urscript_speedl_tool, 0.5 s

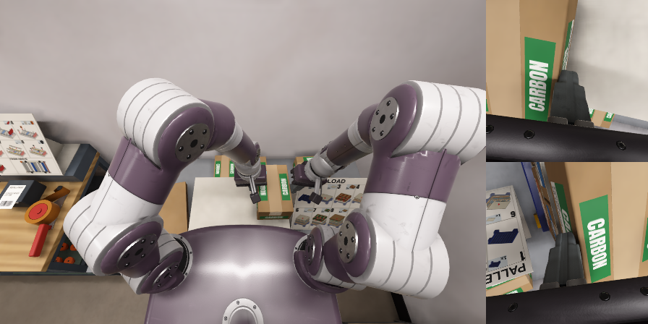R 172 632 285, -30 96 2, -96 -30 0, 0. L 38 632 283, 15 99 -1, -99 15 2, 0. Base. Head 0 58. Camera 1002, 0 85 53, 100 0 0

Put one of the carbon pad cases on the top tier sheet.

speedl(in_tool([0.002, -0.009, 0.016, 0.00, 0.00, 0.03]), a=5) # right
rq_move(255) # right
speedl(in_tool([-0.001, 0.001, 0.016, 0.00, 0.01, 0.02]), a=5) # left
rq_move(255) # left
set_base([0.000, 0.000, 0.000])
set_head([0.00, 0.00])
